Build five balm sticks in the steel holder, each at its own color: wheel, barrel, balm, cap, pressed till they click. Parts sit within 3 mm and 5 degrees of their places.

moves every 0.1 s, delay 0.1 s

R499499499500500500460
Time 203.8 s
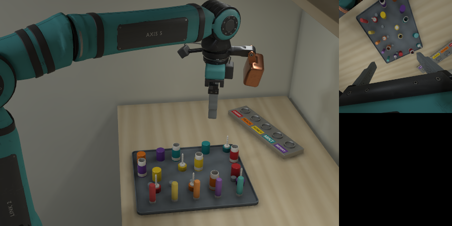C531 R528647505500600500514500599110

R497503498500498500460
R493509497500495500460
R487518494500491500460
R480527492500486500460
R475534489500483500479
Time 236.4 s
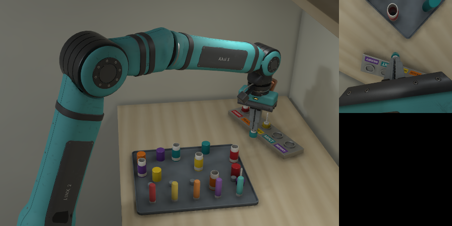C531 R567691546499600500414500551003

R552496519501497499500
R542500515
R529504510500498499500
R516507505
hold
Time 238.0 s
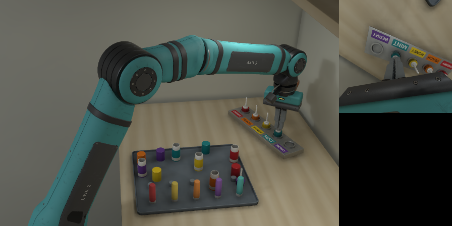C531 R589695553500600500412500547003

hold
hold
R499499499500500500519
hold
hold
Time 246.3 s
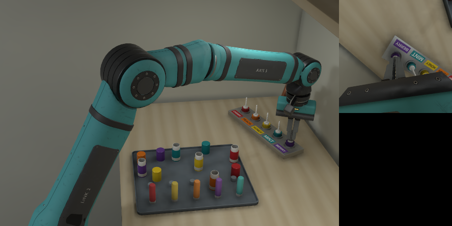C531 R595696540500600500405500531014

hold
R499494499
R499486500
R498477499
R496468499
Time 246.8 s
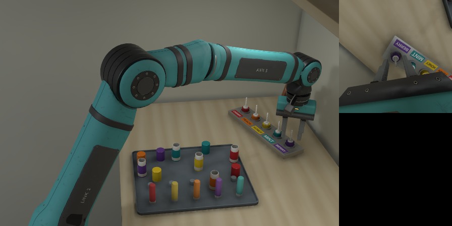C531 R595695540500600500405500531037

R489468496500502500500
R477475492500503500500
R464486487500504500500
R453495483500505500500
R447501481500505500500
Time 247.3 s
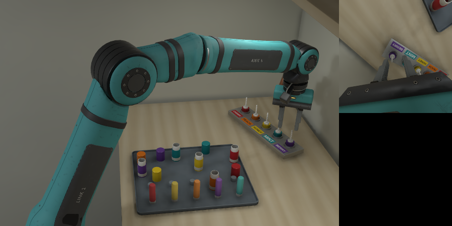C531 R591686538500600500406500533037

R443505479500506500500
R441507478500506500500
R439508478500507500500
R441507479500506500500
R445507481500506500500
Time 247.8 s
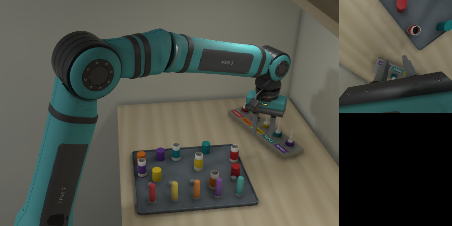C531 R570687531500600500408500540037

R454505484
R465504487500504500500
R477502491
hold
hold
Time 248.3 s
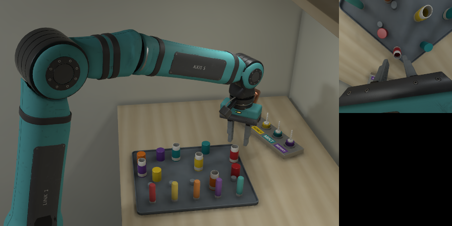C531 R550690525501600500411501546037

hold
hold
R498506500
R498513500
R498517500
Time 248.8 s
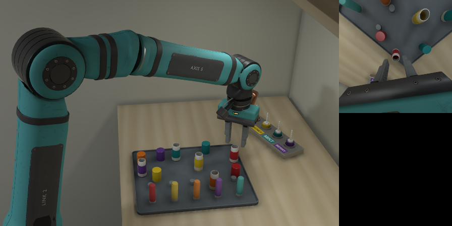C531 R549691525500600500412500547037

R498514499
R499507499
hold
R499500499
hold
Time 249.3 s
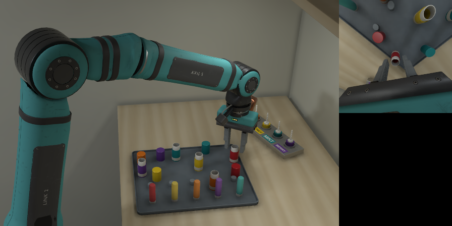C531 R549696525500600500412500547037

hold
hold
R499499500500500500479
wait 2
R499498499
R499494499
R499485499
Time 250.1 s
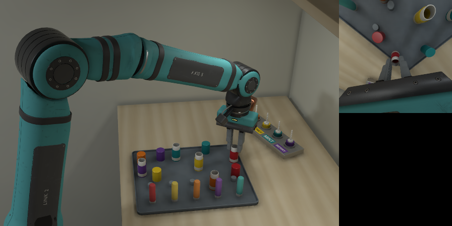C531 R549696525500600500412500547021

R501477506501502500500
R504473518501505500500
R509474534500508500500
R512478548500511500500
R515482558500513500500
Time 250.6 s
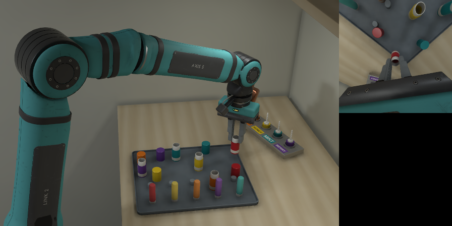C531 R550689529500600500414500550021

R516483563500513500500
R517484565500514500500
R516483566501514500500
R516484565501514500500
R516483565501514500500
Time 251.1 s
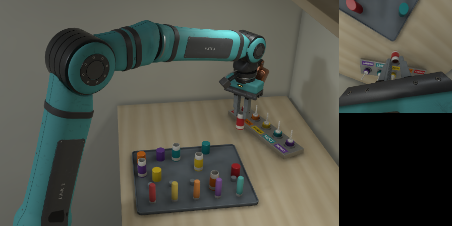C531 R557682554500600499424500565021

R517484565500514500500
R517484566500514500500
R516485563500513499500
R514487558501512499500
R511492547501510499500
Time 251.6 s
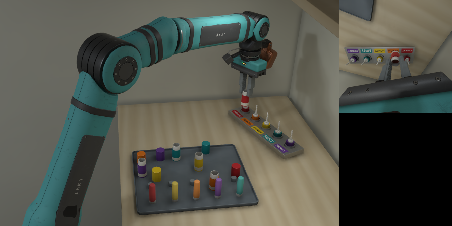C531 R565676580500600499438500579021

R507499533501507500500
R504504519
R502504508500502500500
hold
hold
